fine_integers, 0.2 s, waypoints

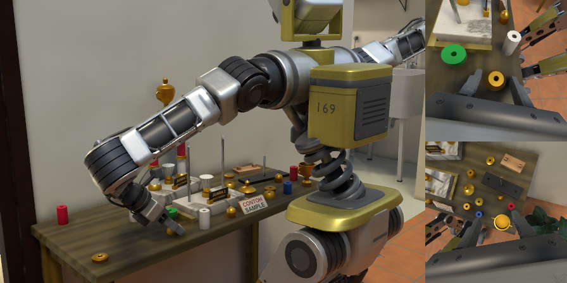R 317 -342 206, 37 20 -91, 48 -88 0, 64. L 315 203 16, -14 -70 -71, -98 19 0, 58. Base. Camera -617 893 532, 72 -65 -24, -67 -74 -1
31697,-34175,20595,-28750,-7271,-6367,6386,31509,20297,1623,15598,-18977,6500,5815,0,0,0

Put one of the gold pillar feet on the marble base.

31696,-34180,20597,-28749,-7271,-6366,6386,31498,20284,1646,15598,-18975,6494,3415,1,2,2
